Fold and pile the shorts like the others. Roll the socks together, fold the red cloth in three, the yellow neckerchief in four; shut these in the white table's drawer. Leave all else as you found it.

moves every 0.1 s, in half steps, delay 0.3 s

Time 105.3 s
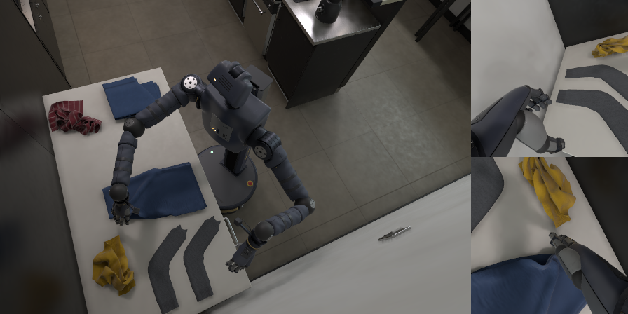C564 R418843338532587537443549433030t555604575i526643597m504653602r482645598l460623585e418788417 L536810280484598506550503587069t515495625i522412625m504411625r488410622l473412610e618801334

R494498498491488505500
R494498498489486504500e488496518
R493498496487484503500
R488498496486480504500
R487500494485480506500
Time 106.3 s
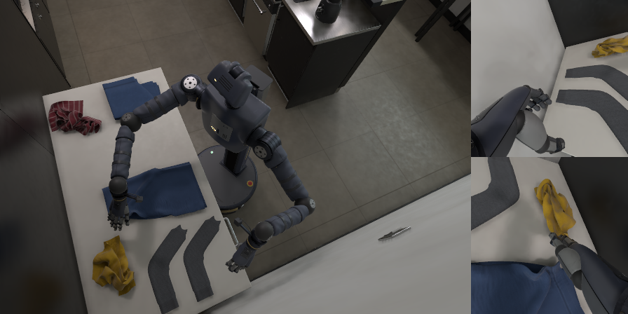C564 R412842335515596524463528411030t555604575i526643597m504653602r482645598l460623585e413789425 L536810280484598506550503587069t515495625i522412625m504411625r488410622l473412610e618801334

R470498489478472508500
R471500492481474508500
R474500491485478506500
R478500492488484505500
R484500495490488502500
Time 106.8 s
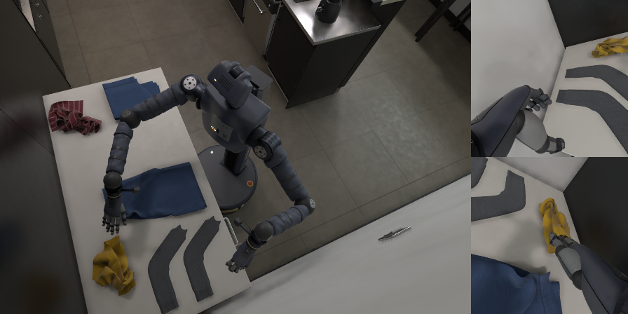C564 R405842332504600508486509401030t555604575i526643597m504653602r482645598l460623585e411792431 L536810280484598506550503587069t515495625i522412625m504411625r488410622l473412610e618801334

R491500498
R497500500499498502500
hold
hold
hold
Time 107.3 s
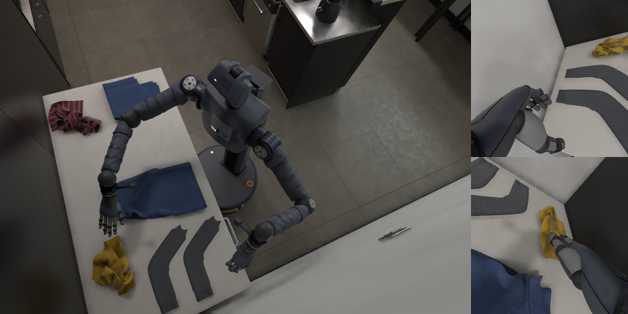C564 R401843330500600500497500400030t555604575i526643597m504653602r482645598l460623585e411793433 L536810280484598506550503587069t515495625i522412625m504411625r488410622l473412610e618801334

hold
Rt504498501i500499502
Rt519481511i498491510m500494506r500498502l500499500
Rt522453530i497482517m500479517r502489510l502497504
Rt500425543i495468523m500470519r503481515l505494507
Rt456410540i497475516m500462516r504476517l508488512
Rt441429522i498481510m500473508r503474514l509487511
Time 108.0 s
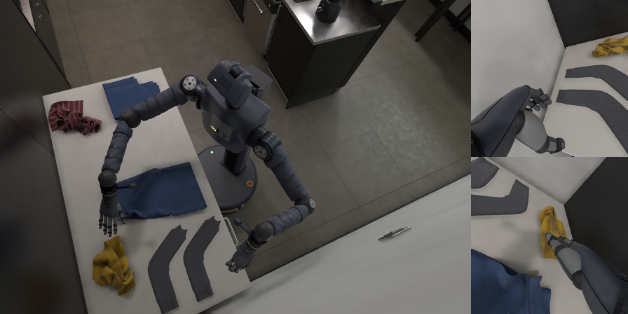C564 R401842330500600500497500400035t567594581i525638603m504650606r483644599l460622586e411793433 L536810280484598506550503587069t515495625i522412625m504411625r488410622l473412610e618801334

Rt458458504m500485503r502481509l506491507
Rt483481497r501489504l503495504
Rt492493498l501497502
Rl501497502
Rt495500500i500499500m500499500r500499500l501498502
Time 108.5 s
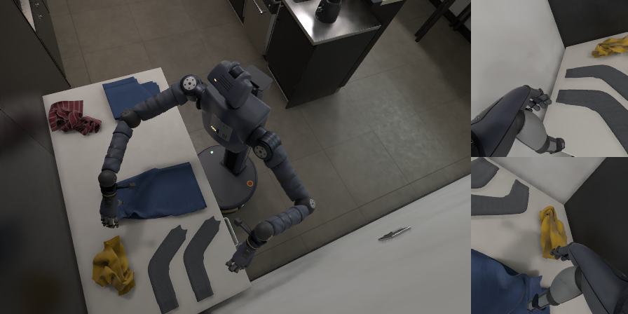C564 R401842330500600500497500400096t521490624i521606624m504607625r487608621l471608600e411793433 L536810280484598506550503587069t515495625i522411625m504411625r488410622l473412610e618801334

R500502500l501498501
R500502500500498500500i500498501r500497500l501498501
R498504499t500502501m500498500
R498506499500496500500t500504501i500496501m500495500r500496500l499500500
R500508497500494500500t500502501m500499500l499500500
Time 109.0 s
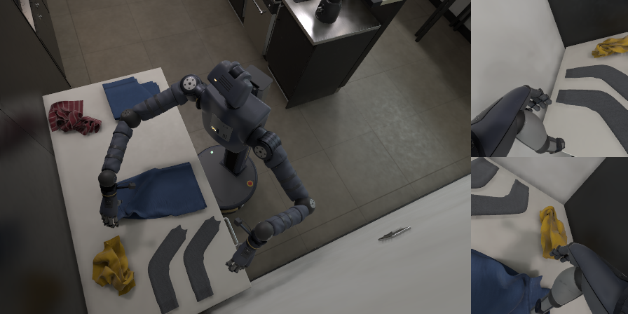C564 R401843330500600500498500400096t515489623i521605624m504606625r487606622l472601604e411794433 L536810280484598506550503587069t515495625i522412625m504411625r488410622l473412610e618801334

R500508497500494500500t500512503i500492501m500496500r500495500l500499501
R500508497500494500500t500504500i500497500m500495500
R498508499500494500500t500510502i500496501m500497500r500495500l500498501
R498508499500494500500t500495499i500501500r500499500l500501500
R497508497500494500500t500500499i500497500m500495500r500495500l500498501
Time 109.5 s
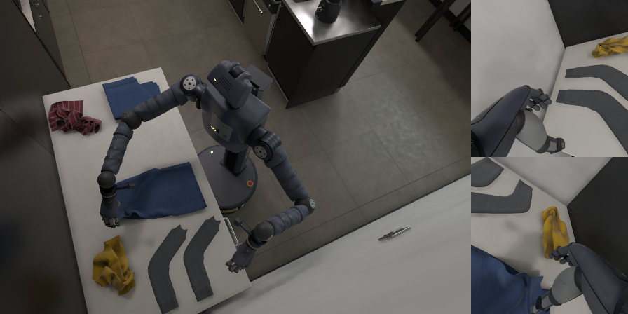C564 R400845330500600500502500400089t515496625i521597626m504602625r488600622l472599605e412794432 L536810280484598506550503587069t515495625i522411625m504411625r488410622l473412610e618801334

R497508497500496500500t500499499i500498499m500495500l500496502
R500508497500496500500t500507499i500498499m500495500r500495500l500496502
R500510497500494500500t500502499i500497499m500495500r500496500l500496502
R498510499500494500500t500503500i500495500m500495500r500495500l500496502
R498508499500494500500t500504500i500494500m500495500r500496500l500496501
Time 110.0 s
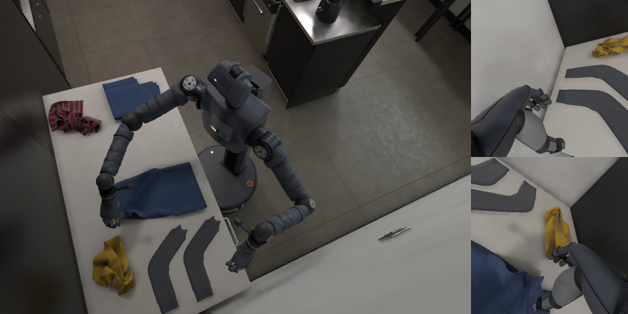C564 R400847329500600500507500400081t515498625i521594626m504595625r488594622l472595607e413795430 L536810280484598506550503587069t515495625i522412625m504411625r488410622l473412610e618801334

R498508499500494500500t500505500i500494500m500495500r500496500l500496501
R498506499500494500500m500496500r500497500l500498500
R498506499t500504500i500497500m500496500r500497500l499500499
R500504497500498500500t500505500i500496500m500498500l499502499
R501502498500498500500t501515499i500491500m500496499
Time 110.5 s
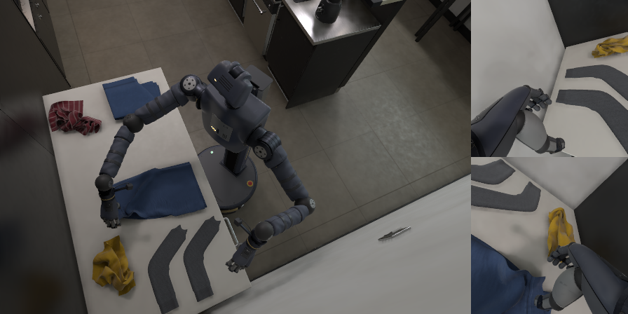C564 R400849329500600500513500401066t515506625i521586625m504587625r488587621l473585610e414796428 L536810280484598506550503587069t515495625i522411625m504411625r488410622l473412610e618801334

R500500500t499500500i500499500m500499500
Rt500497500i500503500
hold
Rt500498500
hold
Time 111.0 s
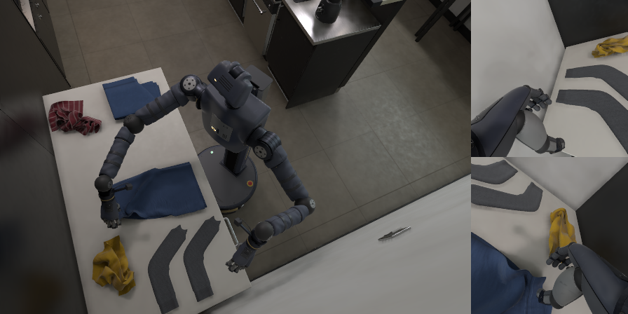C564 R400850328500600500514500401054t515513624i521581625m504583625r488585621l473584611e415796427 L536810280484598506550503587069t515495625i522412625m504411625r488410622l473412610e618801334

R500504500
R500510500t500501500i500499500r500499500
R499518502
R499522502t500502500m500499500r500498500l499502498
R500528503t500507500i500497500m500498500
R500532503t500501500i500499500m500499500
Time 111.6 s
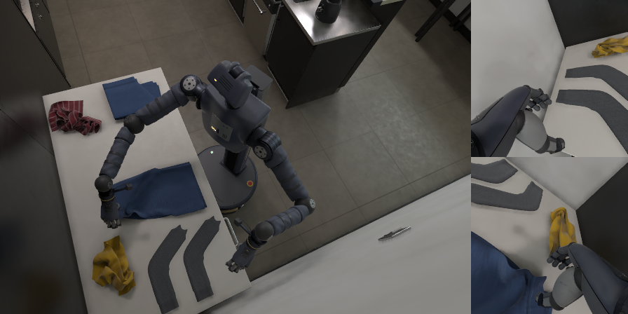C564 R400851328500600500514500401060t515509624i521584625m504584625r488585621l473584611e415797427 L536810280484598506550503587069t515495625i522412625m504411625r488410622l473412610e618801334

R499530502i500499500m500499500l500500499
R499522502t500498500r500499500l500499500
R499516502
R500512500
hold
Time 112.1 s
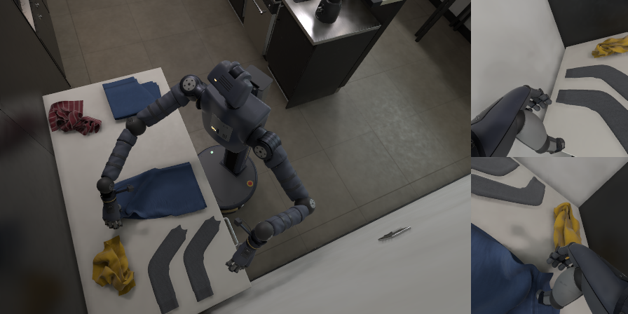C564 R399858329500600500514500401055t515512625i521582625m504583625r488583622l472585609e417800427 L536810280484598506550503587069t515495625i522411625m504411625r488410622l473412610e618801334

hold
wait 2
Rt500502500i500498500m500498500r500498500l500498500
Rt500506500i500497500r500494500l500495500
Rt500502500i500498500r500499500l500499500
Rt500508499i500496500m500497499r500495500l500495500
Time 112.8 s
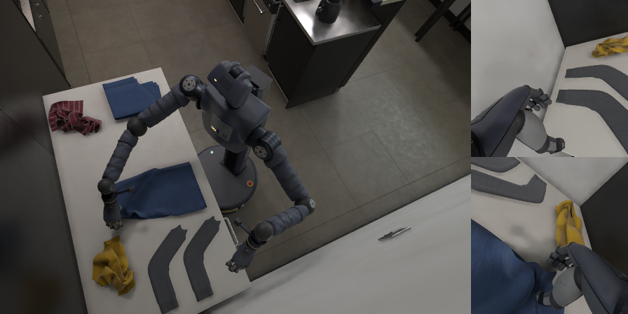C564 R399861329500600500514500401055t515512625i521582625m504582625r488582622l472584609e418801426 L536810280484598506550503587069t515495625i522412625m504411625r488410622l473412610e618801334

Rt500501500i500498500m500497500r499500500l501500500
Rt500505500i500497500m500498500r500495500l500496500
Rt500500501m500498500r500499500l500499500
Rt500504500i500498500m500499500r500496500l500495500
Rt500501500i500498500m500498500r500499500l500499500
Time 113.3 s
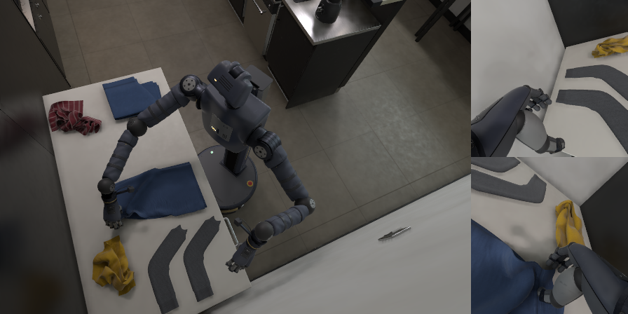C564 R399861329500600500514500401044t515518624i521577625m504578625r487576622l472578609e418801426 L536810280484598506550503587069t515495625i522412625m504411625r488410622l473412610e618801334

Rt500506499i500498500r500496500l500496500
Rt501514497i500493499m500496499
Rt500501500i500499500m500499500r500498500l500498500
Rt501509498i500495499m500497499r500497500l500498500
Rt500509498i500495499m500496500r500497500l500497500
Rt501512497i500493499
Rt501517495i500490498m500494499r500498500l500497500
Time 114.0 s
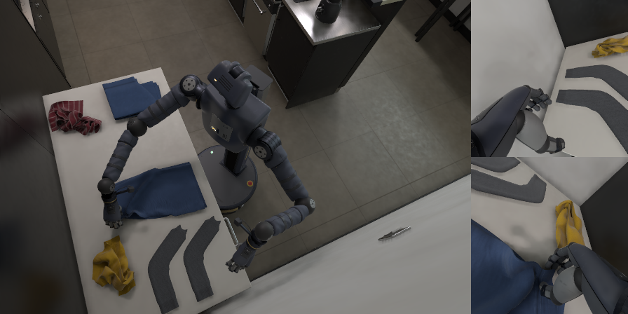C564 R399861329500600500514500401032t515526624i521572625m504574625r488572622l472573609e418801426 L536810280484598506550503587069t515495625i522412625m504411625r488410622l473412610e618801334

Rt501515495i500491498m500494499r500497500l500497500
Rt501510497m500494499r500496500l500496500
Rt500502500i500497500r500496500l501496500
Rt500499501r500496500l501496500
Rt500500501m500498500r500497500
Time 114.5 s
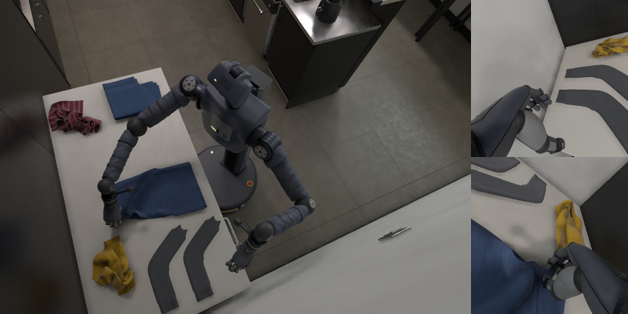C564 R399861329500600500514500401005t517545619i521561623m504567624r488568622l472569609e418801426 L536810280484598506550503587069t515495625i522412625m504411625r488410622l473412610e618801334

Rt500503499i500495499m500497500r500497500l500497500
Rt500506498i500495499m500497500
Rt501512495i499491497m500495499r500498500l500498500
Rt502515493i499489496m500495498r500498500
Rt503521489i499485495m500493498r500498500l500498500
Rt503524487i499483494m500493498r500498500
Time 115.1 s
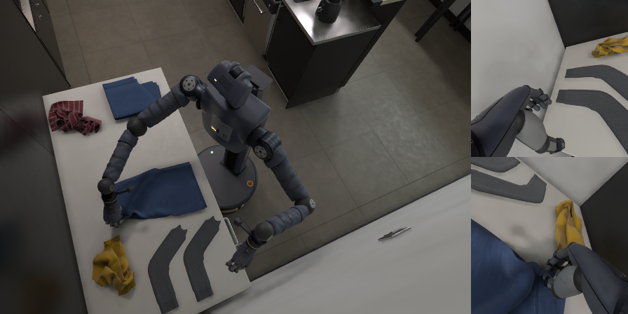C564 R399861329500600500514500401002t516545620i521560624m504562624r488561622l473563609e418801426 L536810280484598506550503587069t515495625i522412625m504411625r488410622l473412610e618801334

Rt504527484i499480492m500492497
Rt504528483i500479491m500492497r500498500l500498500
Ri500478491m500491497r500498500l500498500
Rt504528483i499477491r500498500l500498500
Ri498476490m501491496r500498500l500498500
Rt506528483r500498500l500498500
Ri501475489m501490496l500498500
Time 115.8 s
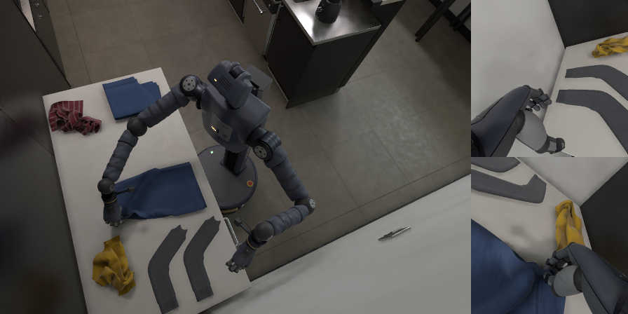C564 R399861329500600500514500401000t517548620i522561625m504558624r488557622l472559609e418801426 L536810280484598506550503587069t515495625i522412625m504411625r488410622l473412610e618801334

Rt504528482
Rr500499500
Rt503528482l500499500
Ri495475489
hold
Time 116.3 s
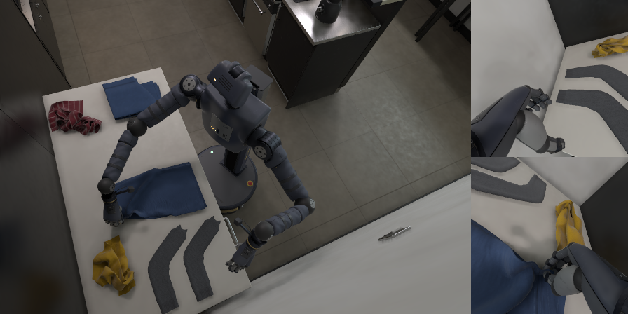C564 R399861329500600500514500401000t518548620i524561626m504557624r488555622l472556609e418801426 L536810280484598506550503587069t515495625i522412625m504411625r488410622l473412610e618801334

Rt502529482i495474489m501491496r500499500
hold
Rl500499500
R499498502t503529481i497472488m501490495r500499500
R496494502e496492505
R493490502500502500500e493488502
R490488502t504530481
R487488503500504500500
R485488503500506500500
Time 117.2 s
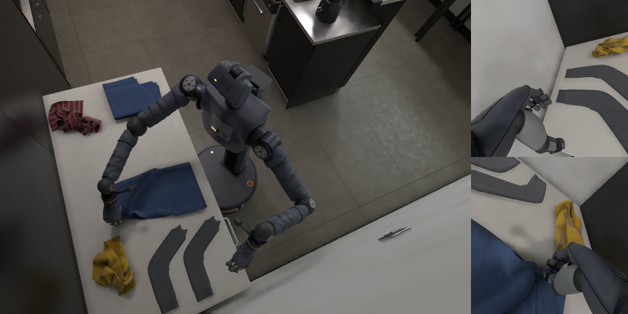C564 R399860329500600500514500401000t517549620i521562626m505556624r488553622l472555609e417801426 L536810280484598506550503587069t515495625i522412625m504411625r488410622l473412610e618801334

R485492503l500499500
R482496503500504500500
R481500505500506500500
R479500504500506500500
R479502504500506500500
